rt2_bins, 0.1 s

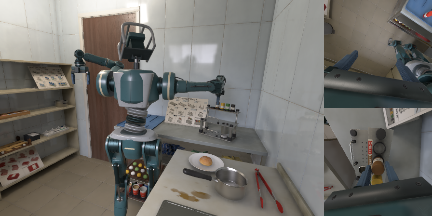R 432 -614 274, -1 0 -100, 96 -28 -1, 39. L 154 472 425, 0 0 -100, 0 -100 0, 110. Base. Camera -991 -294 519, 97 12 -22, 13 -99 3

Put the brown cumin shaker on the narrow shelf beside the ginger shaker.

0 128 128 128 128 128 128 157 128 128 128 128 128 128 0 128 128 128
